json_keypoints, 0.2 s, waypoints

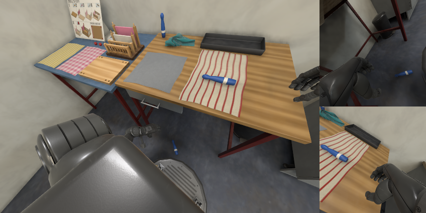R 587 -129 914, -5 16 -99, 97 26 0, 42, tips 15 18 124, 21 75 126, 4 75 126, -12 76 122, -27 78 109. L 261 321 432, 8 -3 -100, -93 35 -9, 60, tips 15 -9 124, 21 -84 125, 4 -84 125, -13 -85 122, -28 -86 109. Base. Head 40 49. Camera 138 49 1238, 35 42 -84, 63 -76 -12
{"right": {"points": [593.1, -148.6, 1032.0, 557.4, -137.1, 913.9, 617.3, -120.9, 913.6], "thumb": [15.2, 18.4, 124.2], "index": [21.2, 75.4, 125.6], "middle": [4.4, 75.4, 125.5], "ring": [-12.2, 76.2, 121.9], "little": [-27.2, 77.6, 109.2]}, "left": {"points": [251.5, 324.5, 551.8, 223.9, 334.7, 428.8, 298.8, 306.8, 435.8], "thumb": [15.4, -8.9, 124.3], "index": [20.7, -84.0, 125.1], "middle": [3.8, -84.2, 125.4], "ring": [-12.8, -84.8, 121.7], "little": [-28.0, -86.4, 109.2]}, "base": [0.0, 0.0, 0.000], "head": [0.701, 0.863]}

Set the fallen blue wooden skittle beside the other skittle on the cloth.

{"right": {"points": [598.9, -120.8, 1032.1, 562.7, -110.9, 914.0, 621.8, -92.2, 913.7], "thumb": [15.1, 18.5, 124.2], "index": [21.1, 75.4, 126.0], "middle": [4.4, 75.5, 125.6], "ring": [-12.2, 76.3, 121.9], "little": [-27.2, 77.8, 109.2]}, "left": {"points": [251.4, 324.8, 551.7, 223.9, 334.9, 428.6, 298.8, 307.1, 435.7], "thumb": [15.4, -9.0, 124.3], "index": [20.5, -84.5, 125.1], "middle": [3.9, -84.7, 125.1], "ring": [-12.9, -84.9, 121.3], "little": [-27.9, -86.4, 109.2]}, "base": [0.0, -0.2, -0.032]}
